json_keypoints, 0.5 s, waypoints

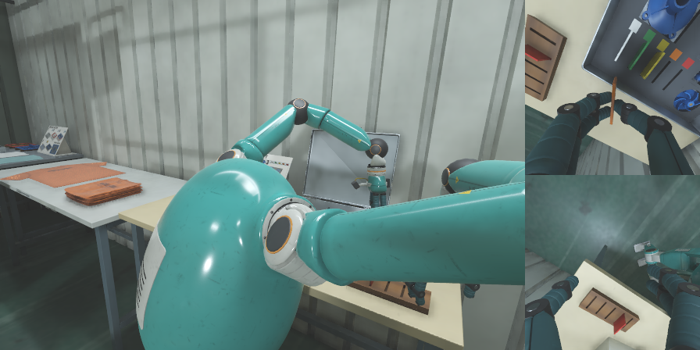R 329 -303 153, 0 0 -100, -96 28 0, 96, tips 0 -57 146, 12 56 147, -12 56 147. L 523 72 138, 3 -11 -99, 46 88 -9, 0, tips 0 8 145, 12 -7 146, -12 -7 146. Base. Camera -191 -605 511, 37 89 -25, 92 -38 1
{"right": {"points": [329.0, -303.2, 273.0, 384.3, -319.1, 152.8, 272.8, -286.6, 153.3], "thumb": [0.0, -57.3, 145.5], "index": [11.5, 55.9, 146.6], "middle": [-11.5, 56.2, 146.5]}, "left": {"points": [518.7, 85.9, 257.3, 527.4, 81.0, 137.3, 518.2, 63.3, 139.1], "thumb": [0.0, 8.4, 144.6], "index": [11.5, -6.7, 146.2], "middle": [-11.5, -7.0, 145.9]}, "base": [0.0, 0.0, 0.000]}

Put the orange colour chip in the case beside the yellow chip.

{"right": {"points": [329.2, -303.3, 272.8, 384.5, -319.4, 152.5, 272.8, -286.8, 153.1], "thumb": [0.0, -57.9, 145.5], "index": [11.5, 56.7, 146.5], "middle": [-11.5, 56.5, 146.5]}, "left": {"points": [548.2, 191.8, 243.9, 558.6, 179.5, 124.5, 542.7, 167.5, 126.1], "thumb": [0.0, -10.7, 133.8], "index": [11.5, 9.3, 138.5], "middle": [-11.5, 7.2, 138.7]}, "base": [-0.1, 0.1, 0.000]}
